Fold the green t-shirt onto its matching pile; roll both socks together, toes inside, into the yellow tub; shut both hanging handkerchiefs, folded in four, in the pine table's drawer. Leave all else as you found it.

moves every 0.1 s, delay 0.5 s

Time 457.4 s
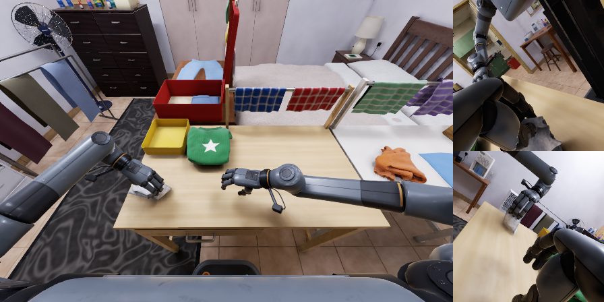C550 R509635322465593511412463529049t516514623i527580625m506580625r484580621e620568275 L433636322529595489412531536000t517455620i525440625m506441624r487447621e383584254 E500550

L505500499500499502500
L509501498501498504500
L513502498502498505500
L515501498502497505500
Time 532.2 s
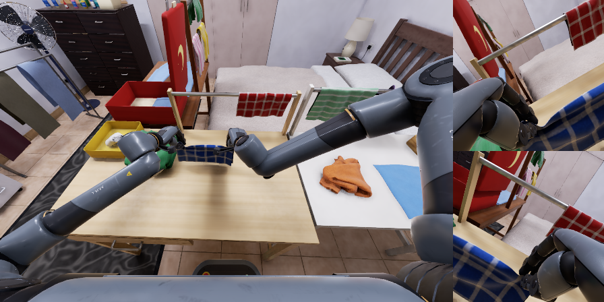C550 R505619362479594526503474596000t516543622i524555625m506556624r488545619e588531309 L455619364523594524494526404000t516457622i524445625m506445624r488455619e388592257 E500550

R499513485502499500500e503517500 L499513486502500500500
R499513485502500501500e505524499 L500512486502500500500
R500512485502500501500e504522498 L500512485502501500500
R500512484502500500500e499516500 L500512484502501499500
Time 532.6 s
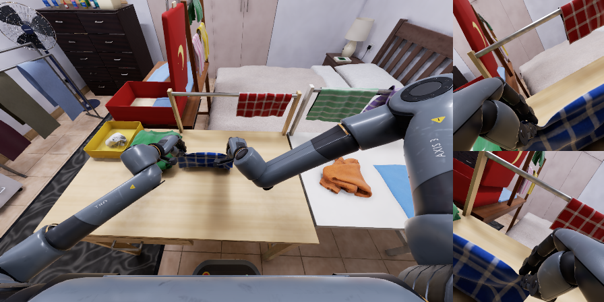C550 R505625357479594528503472596000t516543622i524555625m506556624r488545619e589539309 L455626359523594526495528404000t516457622i524445625m506445624r488455619e389595250 E500550

R499512483502499500500 L500512484502500499500
R498512484502499500500e501519498 L499512484502500500500e505502479
R499512484502500500500e504524495 L499511484502500500500e505501480
R500511484502500500500 L500511484502500500500
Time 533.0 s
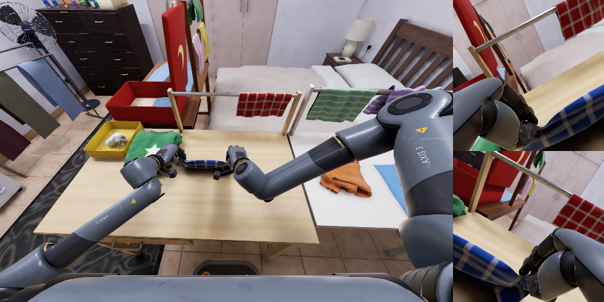C550 R505630351479593530502469595000t516543622i524555625m506556624r488545619e590546309 L455631354523593529495531405000t516457622i524445624m506445624r488455619e391598242 E500550

R500511484502500500500 L500511485502500500500
R499510485502500500500 L499511485502501499500
R499510485502499500500 L499510486502501499500
R500509486502499500500e500515496 L499509486502500500500
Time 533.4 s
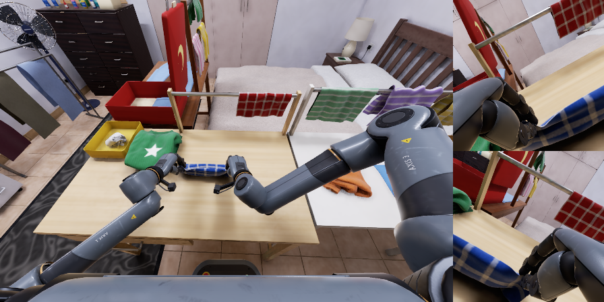C550 R504636344478592534502466594000t516543622i524555625m506556624r488545619e590554309 L454637346524592532494534406000t516457622i524445624m506445624r488455619e393599233 E500550

R500509487502500500500e502518494 L500508487502500500500
R500507488502500501500e502518493 L500508488502500500500
R499506489502500501500 L499507490502500500500
R499506491502500500500 L499506491502500499500
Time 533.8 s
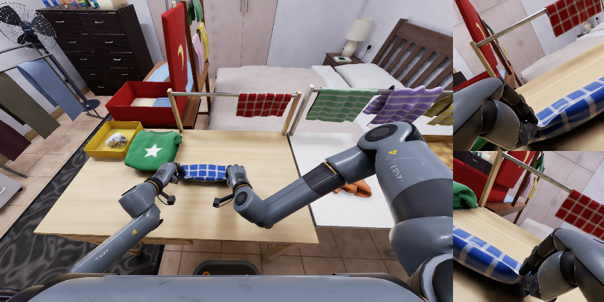C550 R504641337479591536502463593000t516543622i524555625m506556624r488545619e590562308 L454642340525591534494537407000t516457622i524445624m506445624r488455619e396600223 E500550

R500506492 L500506492
R500505493501500500500 L500505492501500500500
R500504493501500500500 L500503494501500500500
R500503495501500500500 L500503496501500500500
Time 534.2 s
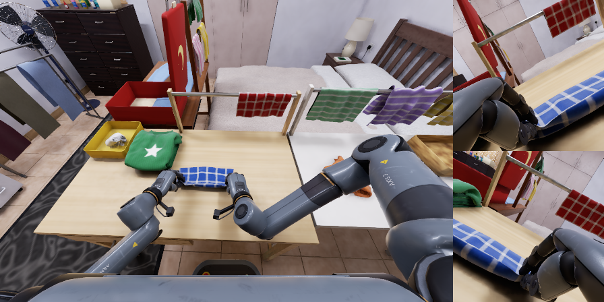C550 R504645331478589539502460592000t516543622i524555625m506556624r488545619e590569306 L454645334525589537494540408000t516457622i524445624m506445624r488455619e400601215 E500550

R500502498501500500500 L500502498
hold
hold
hold
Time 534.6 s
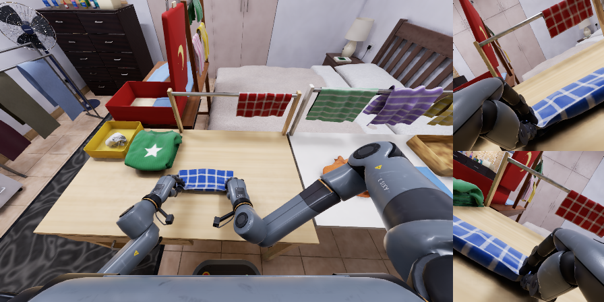C550 R504647328478588541502458591000t516543622i524555625m506556624r488545619e590573305 L454648330526588539494542409000t516457622i524445624m506445624r488455619e405602209 E500550

hold
hold
hold
R500499499t505527486i498480491m500490496 L500499499t505475487i499518492m500509496r500499500
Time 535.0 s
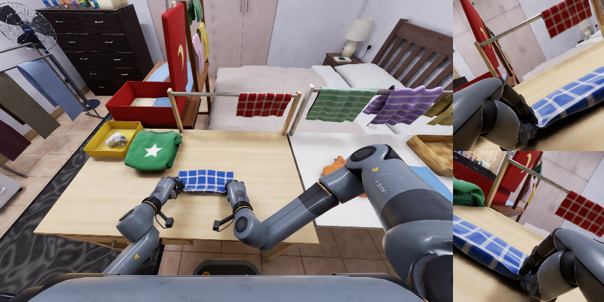C550 R504648327478588542502457590000t516543622i524555625m506556624r488545619e589574304 L454648329526588540494543410000t516457622i524445624m506445624r488455619e406602207 E500550

R500498497t504515494i499488495m500494498r500505501 L500499497t503486494i499510495m500504498r500494501
R500498496t502497500i500501499m500502500r499508501 L500499496t501503500i500498499m500497500r499489501
R500499497t501494501i500502499m500501500r499511502 L500498497t501508502i500497500m500497501r499491501
R500499497t501487502i501508500m500508500r499510501 L499498497t501515502i501491500m500491501r499487501
R500498497t500492501i500505500m500503500 L499498497t500510502i500495501m500495501r499494501
R500498497t500491500i501507500m500507500r499509500 L500498497t500509500i501492500m500493500r499491501
R500499497t500498500i500502500m500502500r500505500 L500498497t500502500i500498500m500498500r500497500
R500499497t500494500i501506500m500507500r499508500 L500499497t500506500i501493500m500493500r499492500
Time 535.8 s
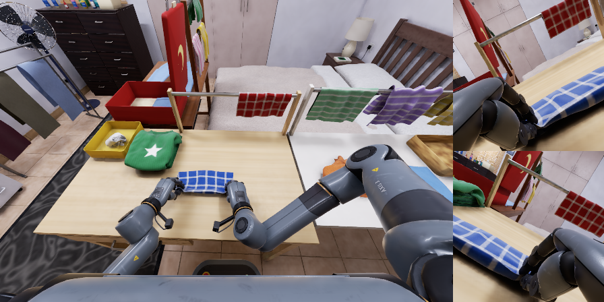C550 R504647326478588542502457590000t516542622i524556625m506556624r487550620e589574304 L454648328526588540494543410000t516457622i524444624m506444624r487449620e406602206 E500550

R500498497t500497500i500503500m500503500r500503500 L500499497t500502500i500498500m500498500r500497500
R500498497t500492500i501507500m500507500r499507500 L500498498t500506500i501494500m500494500r499493500
R500498497t500498500i500502500m500502500r500502500e498498502 L500498498t500502500i500498500m500498500r500498500
R500495499499500500500t500495500i500505500m500505500r500505500 L500495499499499500500t500505500i500495500m500495500r500496500
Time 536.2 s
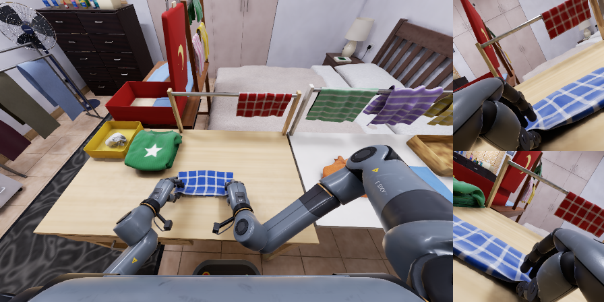C550 R504647324478588542502457590014t517531623i525562624m506562624r486561621e590574304 L453647327526588540494543410017t517470624i525437625m506437625r486438621e406601205 E500550

R500491500497501500500t500498500i500502500m500502500r500502500 L500491500498499500500t500502500i500498500m500498500r500499500
R500485501497501500500t500496500i500504500m500504500r500504500 L500485500497499500500t500504500i500497500m500497500r500497500
R499479501497501500500m500502500 L500479500497499500500i500498500
R500476501497501499500t500497500i500503500m500502500r500503500e505485503 L500476501497499501500t500503500i500497500m500498500r500497500e479487511
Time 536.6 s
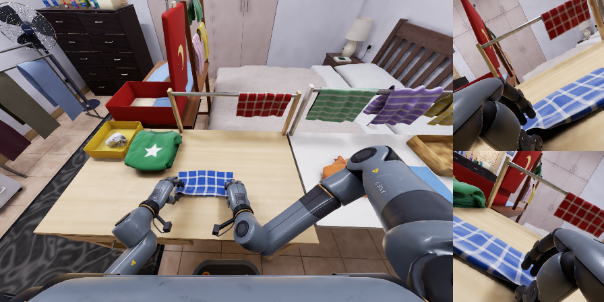C550 R504646323478588542502457590026t517526623i525568624m506568624r486568621e590575304 L453647326525588540494543410026t517475623i525432624m506432625r485431621e406600204 E500550

R500478500497501499500e504485503 L501477501497499501500m500498500
R500487501m500501500 L500487500i500499500
R500495500 L500496500
R500499500
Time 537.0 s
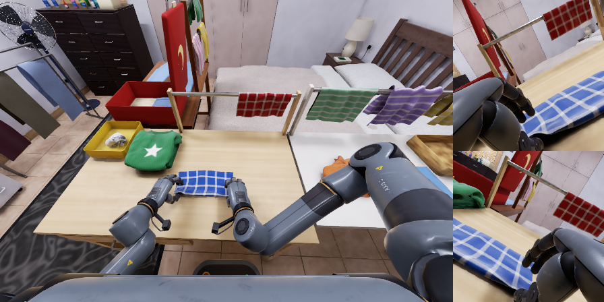C550 R504642323478589540503460592034t516522623i526572624m506573624r485572621e591572304 L453643325525589538495540409035t517479623i526428624m506427625r485428621e403598205 E500550

hold
hold
hold
R503491502499500500500 L503490502499500500500
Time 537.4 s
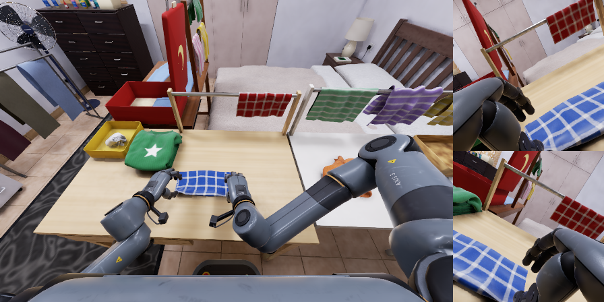C550 R504634323479591536503464593039t516519623i526575624m506575625r485575621e593567305 L453634325524591535496537407040t516481623i526425625m506425625r485425621e396593209 E500550

R506481506498501500500t500499500i500501500m500501500r500501500 L507481506498500500500t500501500i500499500r500499500
R511477511498501500500e516476496 L512477510498500500500
R516476515498501500500t500499500m500501500e522471492 L516476514498499500500t500501500m500499500r500499500
R520476519497501500500e526469486 L520475519497499501500
R524476522t501499500i500501500m500501500r500501500e528466481 L523475522t500501500m500499500r500499500
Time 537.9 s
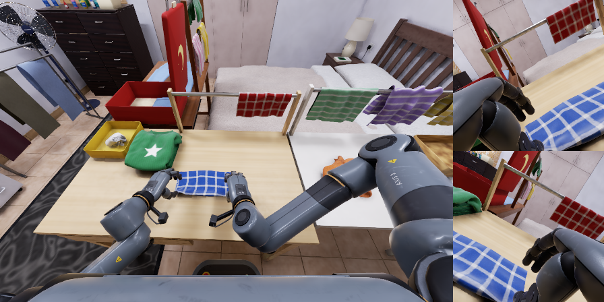C550 R504633323479591537503463593039t516519623i526575624m506575625r485575621e593567305 L453634326524591535496537407040t516481623i526425625m506425625r485425621e396593209 E500550

R527475525498501500500 L526475524498500500500
R528475526497501500500t500499500m500501500 L528476526497499500500t500501500i500499500m500499500r500499500
R528475528t500499500 L528475527
R528476529498501500500t500499500i500501500r500501500 L528475528498500501500t501501500i500499500r500499500
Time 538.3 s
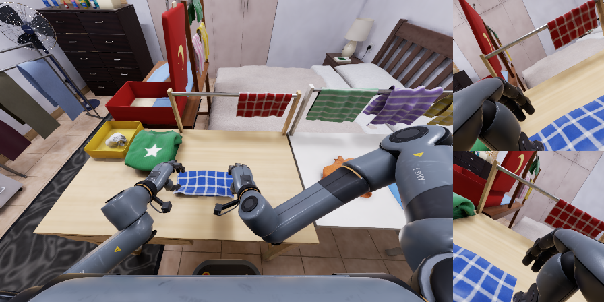C550 R508624327480592534504466594041t516518623i526576624m506576625r485576621e600557303 L458625330524592533497534406041t516482623i526424625m506424625r485424621e392595219 E500550

R526477528498501500500t500499500 L527476528498500501500e519504558
R525477527498501500500 L525477527498499500500t500501500e521499553
R524477527498501500500 L523477527498499500500
R523477528 L524476527
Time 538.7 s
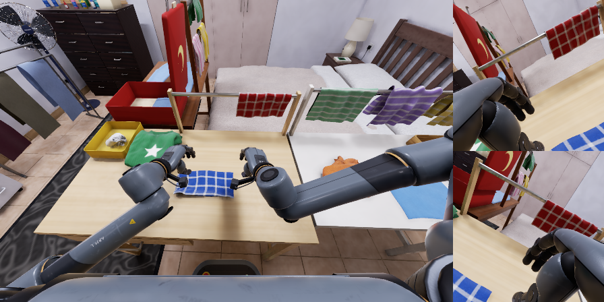C550 R519614338480593531505470595043t517517623i526577624m506577625r485577621e612543293 L469614340523593529498530405043t516483623i526424625m506423625r485423621e395602242 E500550

R523476529499500500500 L524476528499500500500
R524475531498501500500e501485490 L524475531
R524475532e499486493 L524475533499499500500
R524476533499500500500e498489496 L524476533499499500500
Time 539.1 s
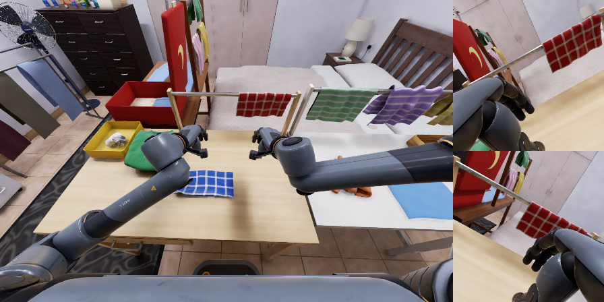C550 R531603350481594528506473596044t517516623i526577624m506577625r485578621e618534281 L481604352522594526498527404044t517484623i526423625m506423625r485422621e404604267 E500550

R524478534499500500500e497491500 L524477533499500500500
R523478534499501500500 L524478533499500500500
R522481533499501500500 L522481533
R520485532499501500500 L520485533500499500500
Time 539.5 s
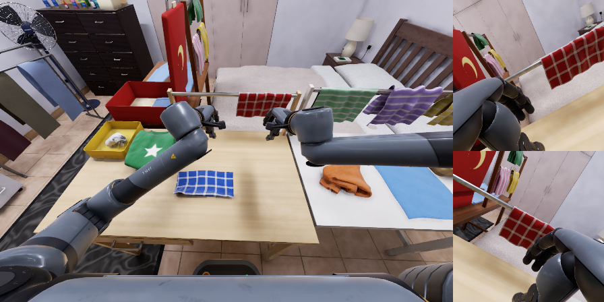C550 R542593363481595525507475597044t517516623i526577624m506577625r485578621e620527275 L492593365522595524498525403044t517484623i526423625m506423625r485422621e416600286 E500550

R517489531499501500500 L517490531499499500500
R515493530499501500500 L515493530
R515497530 L513497531
R513500530500500500500e488498517 L513501532
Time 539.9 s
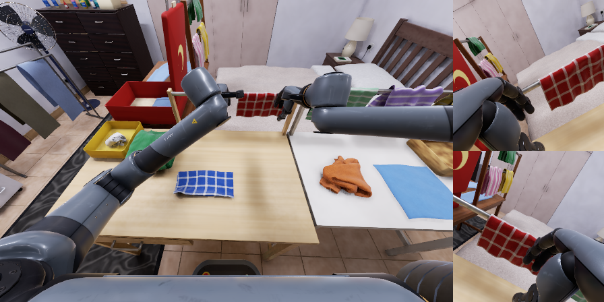C550 R552582377481595524507477597044t517516623i526577624m506577625r485578621e618523275 L503583379521595521499522402045t517484623i526423625m506423625r485422621e428590301 E500550

R513502531e486498519 L512503532
R512502531 L511504532
R511504529 L509504530
R509503525 L508503527
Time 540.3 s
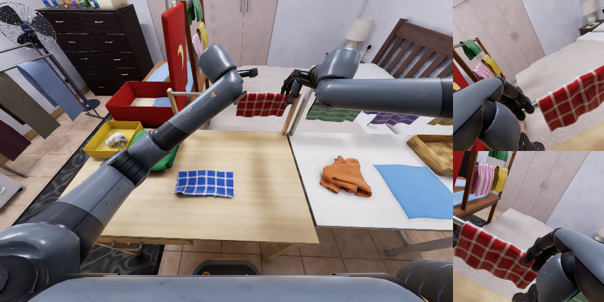C550 R560577391480596522508480598044t517516623i526577624m506577625r485578621e615521280 L511578393521596519500520402045t517484623i526423625m506423625r485422621e439581309 E500550

R507502518 L506503520
R504501512 L503502512
L500501505
R500499501
